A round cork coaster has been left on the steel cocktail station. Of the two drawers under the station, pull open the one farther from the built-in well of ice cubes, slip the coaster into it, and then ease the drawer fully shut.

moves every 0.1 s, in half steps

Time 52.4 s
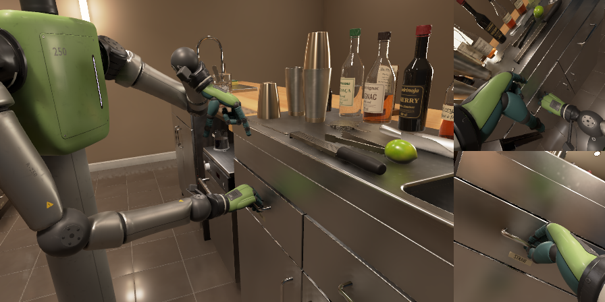C517 R513613470549572548571434526000t515552620i522555624m505539619r489544619l473552609e414577382 L495548454500600500401500511073t515513623i515394623m506456574r490460566l479461560e468539534

R498478496t499500500i499501500l500501500e507498485
Rt499499500i498503501m500501500r500501500e513496481
R500482498t499499500i499502500m500502500r500502500l499502500
Rt499499499i499501499m500503500r500503500l500502500
Rt499499499i499502499m500504500r500504500l500504500
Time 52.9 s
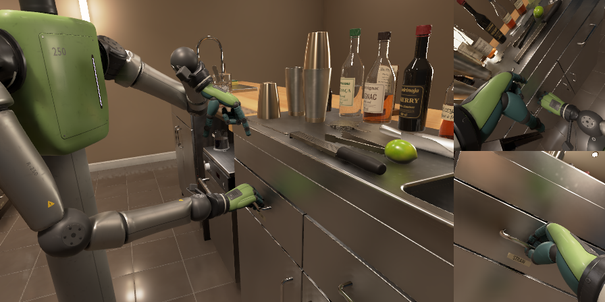C517 R514612470551572548571434525000t516547622i522559625m505540619r489546619l473554610e415576381 L495548454500600500401500511073t515513623i515394623m506456574r490460566l479461560e468539534

Rt498488501i500509500m500517504r500511501l500512500
Rt499478502i500513501m499532506r500515501l499515500
Rt498475502i500510501r499519502
R498500498t500485501i499504500m499515503l499507499
R496492496t500496501i499499500m499510503r499508501
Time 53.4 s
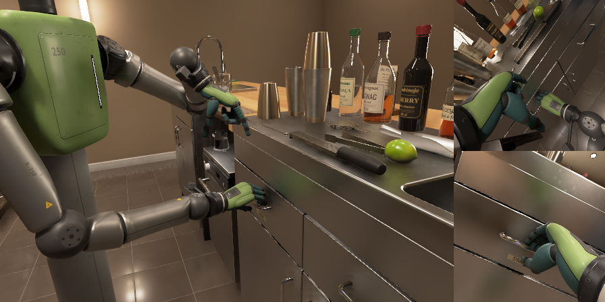C517 R513611470551571548570433524029t515523624i521570625m504563623r488565621l473570610e414577380 L495548454500600500401500511073t515513623i515394623m506456574r490460566l479461560e468539534

R490488493t500502501i500498500m499510503r499505501
R489486489m499509502
R485484489m500504501r500501500
R481478483m500498500
R473468480m501496500
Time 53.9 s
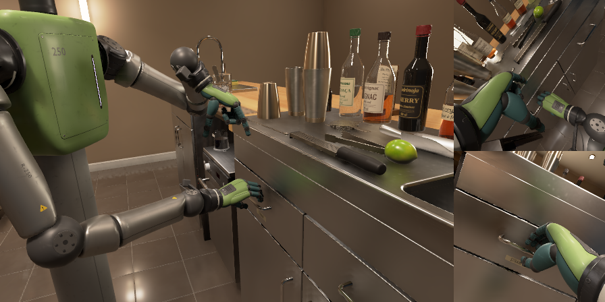C517 R509606467551571548570433524031t515525625i521569625m504572626r488569622l472571609e415576372 L495548454500600500401500511073t515513623i515394623m506456574r490460566l479461560e468539534

R460462475
R444462474m500498500
R434466473
R436472477
R451478482
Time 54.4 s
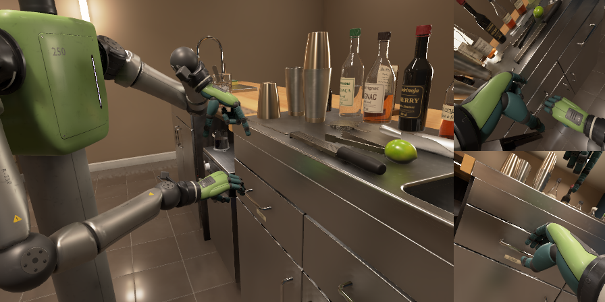C517 R496597460551571548570433524029t515525625i521569625m504569626r488569622l472571609e409575357 L495548454500600500401500511073t515513623i515394623m506456574r490460566l479461560e468539534

R467486489
R484492495
hold
hold
hold
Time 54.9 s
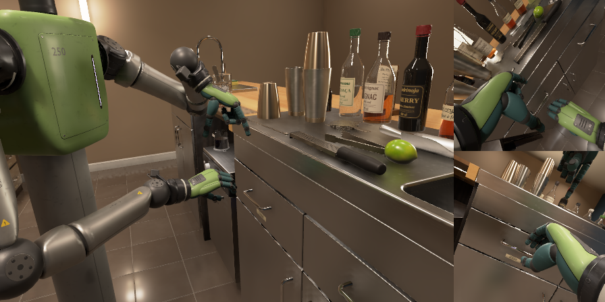C517 R490595458551571548570433524029t515525625i521569625m504569626r488569622l472571609e406575355 L495548454500600500401500511073t515513623i515394623m506456574r490460566l479461560e468539534

hold
hold
hold
hold
hold
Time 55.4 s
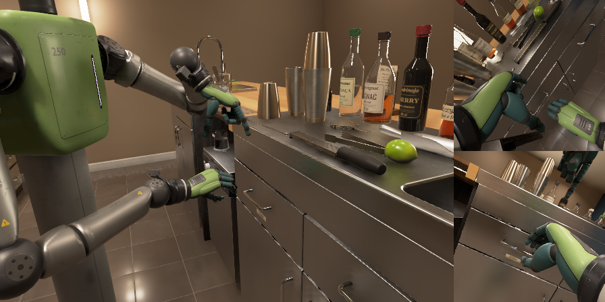C517 R490595458551571548570433524029t515525625i521569625m504569626r488569622l472571609e406575355 L495548454500600500401500511073t515513623i515394623m506456574r490460566l479461560e468539534

done
